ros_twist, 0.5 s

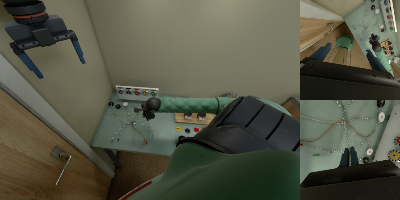R 538 -343 112, 40 4 -91, 89 -23 39, 6. L 541 -53 634, 0 0 -100, 0 -100 0, 110. Camera 121 -56 845, 52 -42 -75, -63 -78 0

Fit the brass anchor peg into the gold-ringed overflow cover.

right_twist: {linear: {x: 0.088, y: -0.148, z: 0.029}, angular: {x: -0.46, y: -0.39, z: 0.81}}
right_gripper: {position: 0.000}
left_twist: {linear: {x: -0.001, y: 0.000, z: 0.000}, angular: {x: 0.00, y: 0.00, z: 0.00}}
left_gripper: {position: 0.110}
